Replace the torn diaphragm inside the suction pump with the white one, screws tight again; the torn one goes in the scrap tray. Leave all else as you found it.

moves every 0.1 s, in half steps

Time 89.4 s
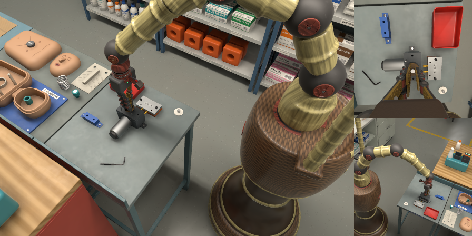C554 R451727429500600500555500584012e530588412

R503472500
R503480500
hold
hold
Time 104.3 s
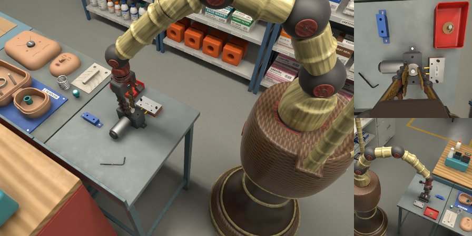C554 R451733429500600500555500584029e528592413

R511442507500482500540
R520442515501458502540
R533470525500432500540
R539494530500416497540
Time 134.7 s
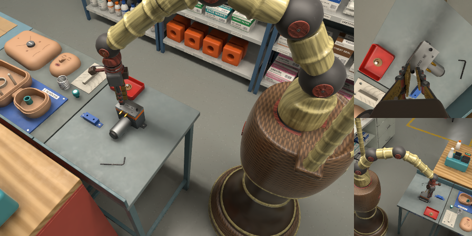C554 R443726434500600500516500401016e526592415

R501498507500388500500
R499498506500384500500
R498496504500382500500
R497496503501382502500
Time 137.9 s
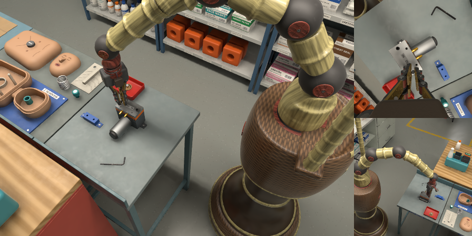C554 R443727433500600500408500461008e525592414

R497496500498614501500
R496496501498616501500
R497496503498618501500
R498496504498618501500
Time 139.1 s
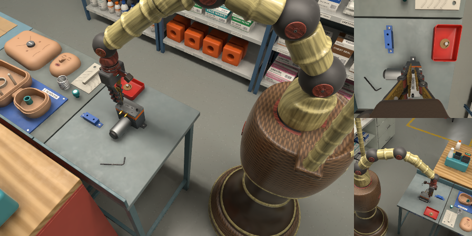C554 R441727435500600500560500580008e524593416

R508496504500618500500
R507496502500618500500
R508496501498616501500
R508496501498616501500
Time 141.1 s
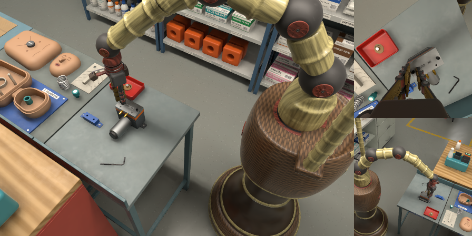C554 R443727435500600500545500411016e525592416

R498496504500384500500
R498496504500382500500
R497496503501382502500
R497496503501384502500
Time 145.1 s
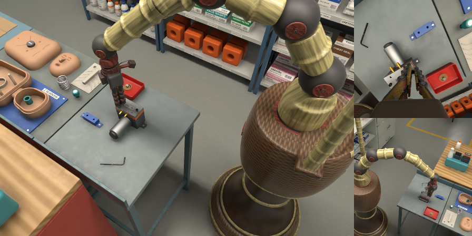C554 R441727433500600500452500588008e524593415

R501496504500570500500
R501496504500598500500
R502496506498614501500
R504496505498616501500
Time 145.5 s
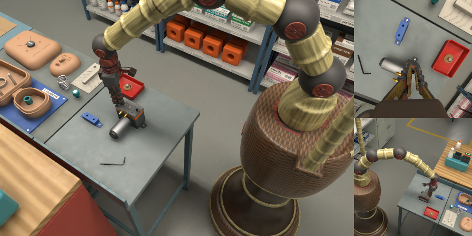C554 R440727434500600500520500598008e524594415

R505496506498616501500
R507496505500612500500
R505496503500586500500
R504496502500556503500
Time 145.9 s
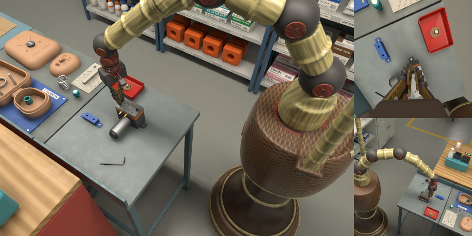C554 R441727435500600500580500560008e524593416

R504496502500542503500
R504496502500538500500
R503496500500538500500
R504496502498544501500
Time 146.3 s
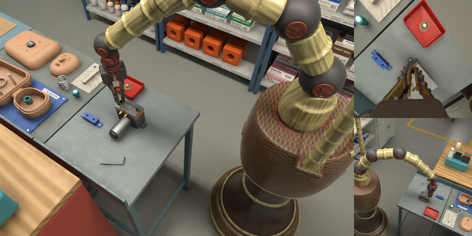C554 R441727436500600501596500528008e524593416

R506496501498570501500
R506496501498594501500
R503496500500488500500
hold
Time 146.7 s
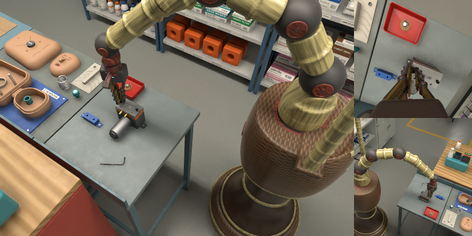C554 R442727436500600500600500498008e525593416

hold
hold
hold
R503496503500500500508
hold
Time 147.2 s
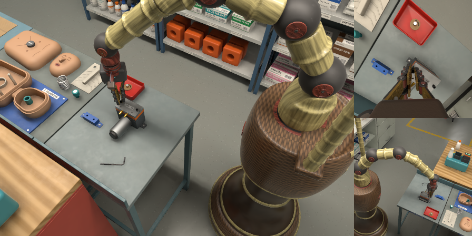C554 R442727435500600500600500510008e524593416

hold
hold
R503498500
hold
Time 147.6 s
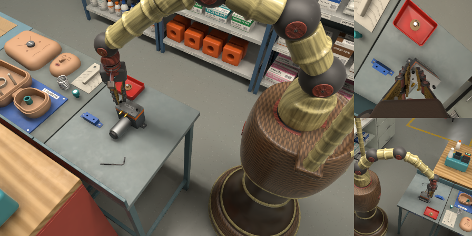C554 R442727436500600500600500510016e524593416

hold
hold
R509480498500472503500
R513466494500442503500
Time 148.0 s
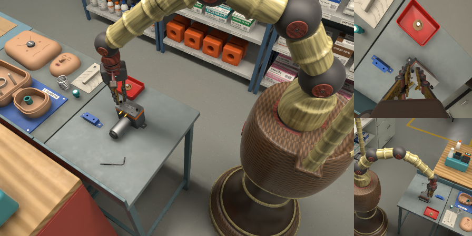C554 R442726435500600500598500518016e525592416

R518470491500420500500
R518488488502408499500
R518498488502402499500
R517498489500400500500
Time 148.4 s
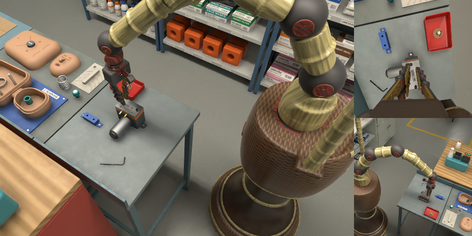C554 R445723433499600500567500574016e528588414

R520496489500400500500
R521496488502400499500
R520496487502400499500
R520498487500400500500
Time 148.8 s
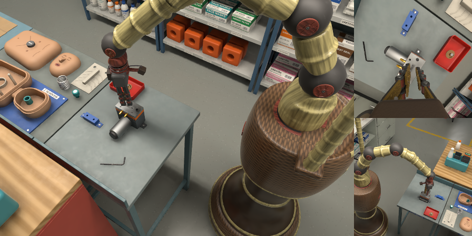C554 R450723430499600500489500599016e530586413

R518498488500400500500
R518496491500400500500
R518496491500398500500
R520496489502398499500
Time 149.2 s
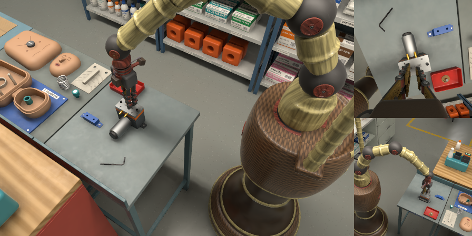C554 R453723428499600500424500565016e532584412

R521498488502400499500
R518496488500400500500
R518496488500400500500
R520496489500400500500
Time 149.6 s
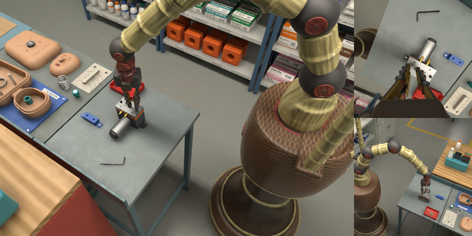C554 R456723425500600500400500505016e534582410

R520496489500400500500
R518496488500400500500
R520502487500404500500
R517504489500412500500
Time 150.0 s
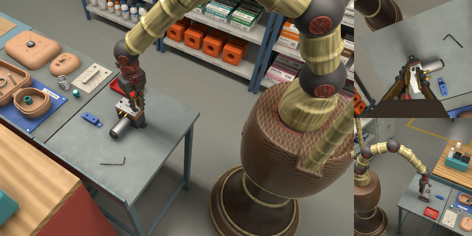C554 R460723422500600500428500431016e536580409

R509502495501446502500
R506498501
R504496502500498500500
hold
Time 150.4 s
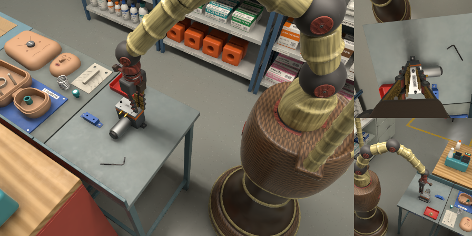C554 R461724422499600500440500420016e537580409

hold
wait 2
R503506500
R503514500499498498491
R503512500
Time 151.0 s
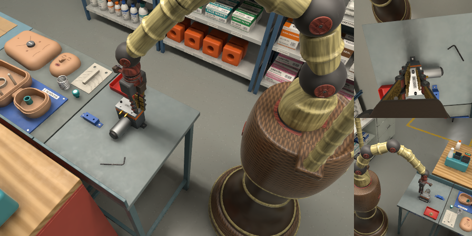C554 R461725422500600500440500420016e535581409

hold
hold
hold
hold
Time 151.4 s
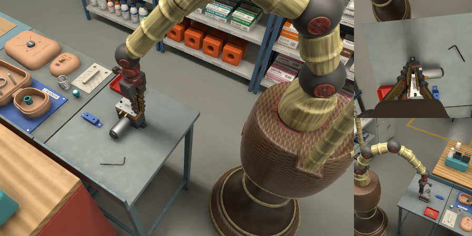C554 R461726422500600500441500419009e535582409

R503494500
R503494500500500500497
R503494500500508500500
R502494499500548500500
R499494498500590500500
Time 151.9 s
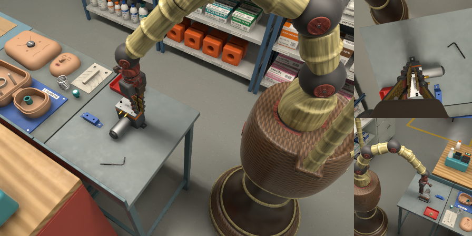C554 R461726421500600500429500429008e535582409

R496496498500610500500
R496498498500616500500
R497498500500616500500
R497498503500614500500
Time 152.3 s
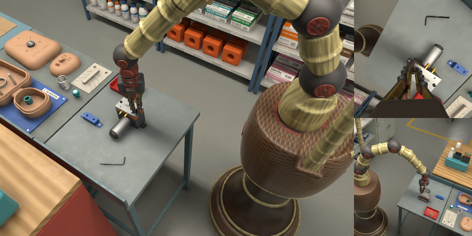C554 R459726421500600500400500505008e534582408

R497496503500614500500
R498496504500616500500
R501496504501616502500
R501496504501616502500
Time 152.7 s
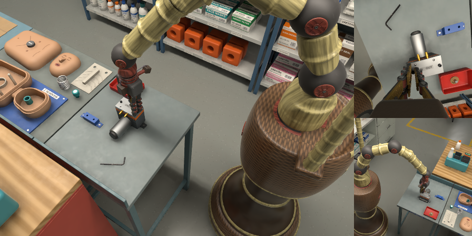C554 R458726422500600500439500579008e534583409

R502496506498614501500
R502496506498614501500
R505496506500616500500
R507496505500616500500
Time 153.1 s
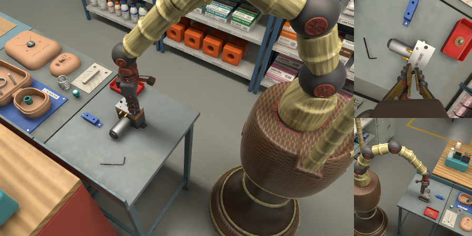C554 R458726423500600500520500598008e533583409

R507496505500614500500
R508496504500614500500
R508496504498614501500
R508496501498616501500
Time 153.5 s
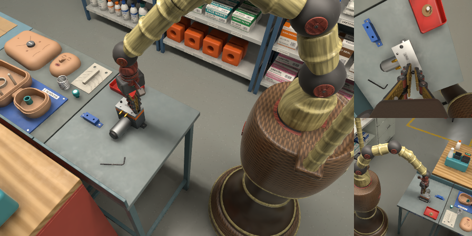C554 R458726424500600500581500558008e534583410

R508496501499616498500
R509496498499614498500
R509496498500614500500
R507496497498614501500
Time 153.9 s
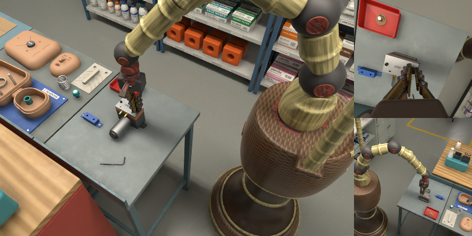C554 R460726424500600500594500466008e534582410

R506496495498614501500
R506496495500616500500
R505496493500616500500
R503496495498606501507
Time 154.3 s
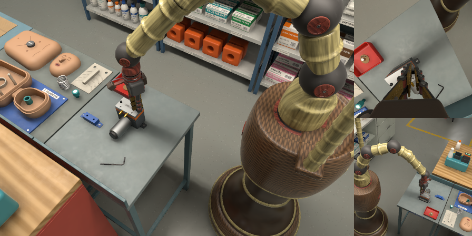C554 R461726423500600500545500411008e535582409

R502496496498566501500
R502496499500524500500
R502496499500504500500
hold
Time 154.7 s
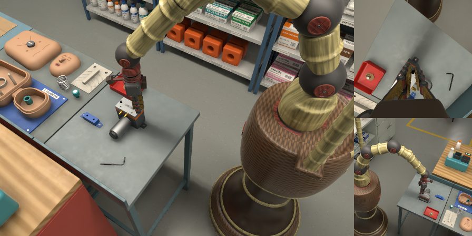C554 R461726423500600500506500400014e535582409

R504496502
R503496503500492500500
R503496503500452500500
R501496504500408500500
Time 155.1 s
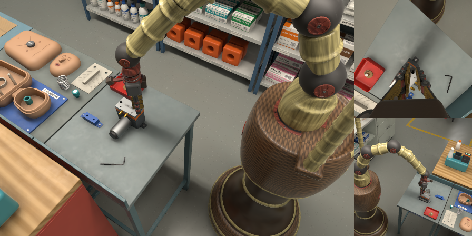C554 R461726423500600500521500402015e535582409

R501496507500386500500
R498496507500384500500
R498498504500384500500
R497496503500382500500
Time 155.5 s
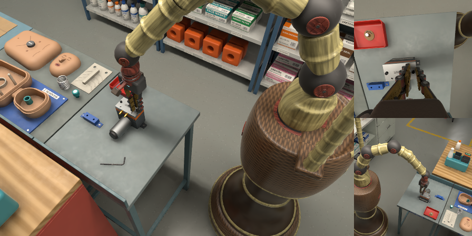C554 R460726424500600500587500451015e534582410

R497496503500382500500
R497496503500384500500
R499498498500384500500
R497496497500384500500
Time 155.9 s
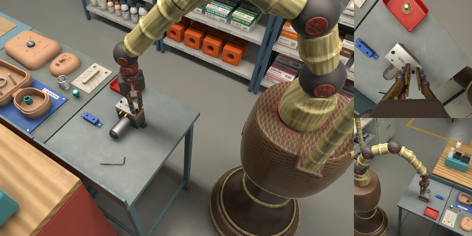C554 R459726424500600500593500536015e534583410

R497496497500384500500
R497496497500382500500
R500496497500382500500
R502496496500384500500
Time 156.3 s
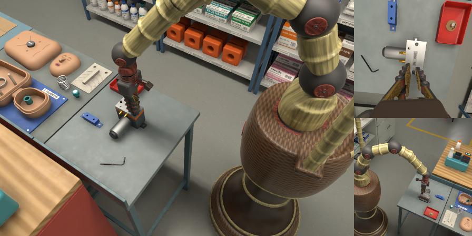C554 R458726423500600500542500591015e533583410

R503496495500384500500
R503498495500384500500
R506498495500384500500
R506496495500382500500
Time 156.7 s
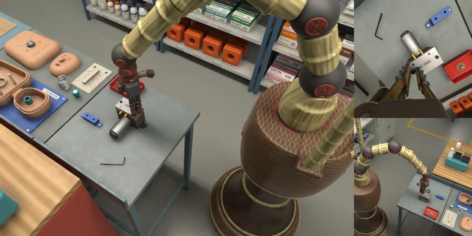C554 R458726422500600500458500591015e533583409

R507496497500382500500
R509496498500384500500
R508496501500384500500
R508496501498384501491
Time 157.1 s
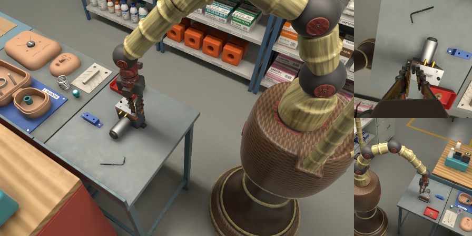C554 R459726421500600500401500515015e534582408

R508496501498384501500
R508496504500390500500
R505496503501430502500
hold
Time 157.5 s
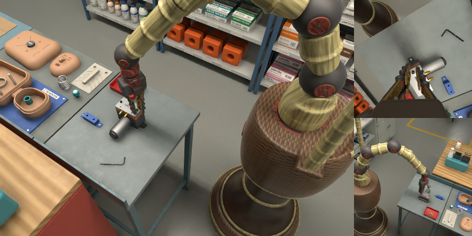C554 R460726421500600500416500446014e535582409

hold
R503496500500500500500
hold
R503496500500500500497
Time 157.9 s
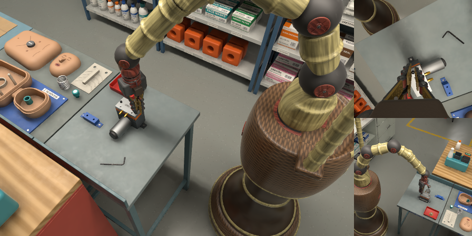C554 R460726421500600500417500444008e535582409

hold
hold
R500496500500550500500
R499496498500598500500
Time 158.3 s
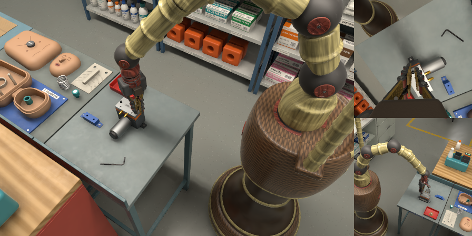C554 R460726421500600500410500457008e535582409

R497496500500614500500
R497496500498616501500
R497496503498618501500
R497496503500618500500
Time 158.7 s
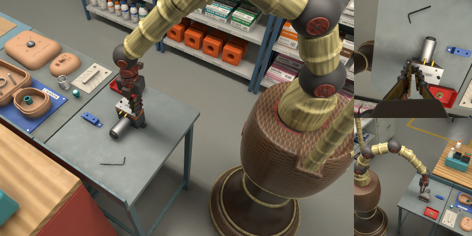C554 R459726421500600500409500541008e534583409

R498496504500616500500
R501496504498616501500
R501496504498616501500
R502496506500618500500
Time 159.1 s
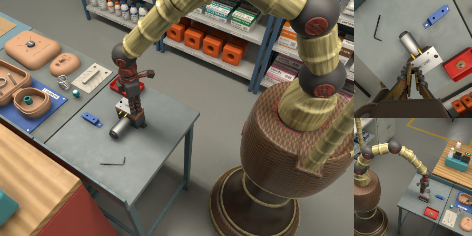C554 R458726422500600500472500596008e533583409

R504496505500618500500
R505496506500616500500
R507496505500616500500
R508496504500618500500
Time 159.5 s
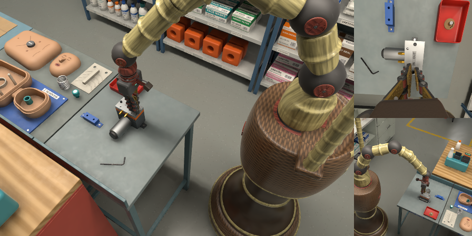C554 R458726423500600500546500589008e533583410

R508496504498618501500
R508496501498616501500
R508496501500616500500
R509498498500616500500
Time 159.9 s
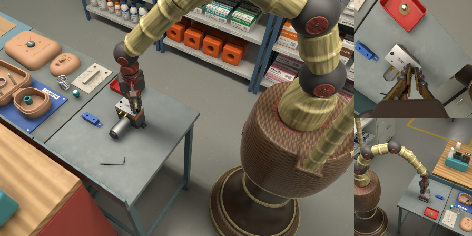C554 R459726424500600500599500511008e534583410

R509498498500616500500
R507498497498618501500
R506498495498618501500
R506498495498616501500
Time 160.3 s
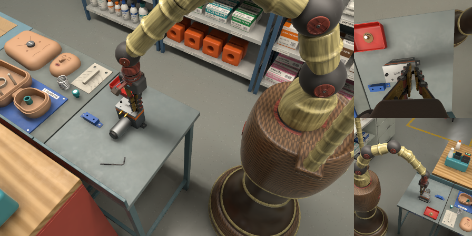C554 R460726424500600500579500439008e535582410

R505498493500616500500
R503498495499608498508
R502498496498568501500
R502496499498526501500
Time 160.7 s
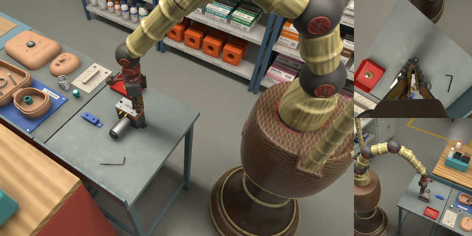C554 R461727423500600500508500400008e535582409

hold
hold
hold
R504498502500490500500
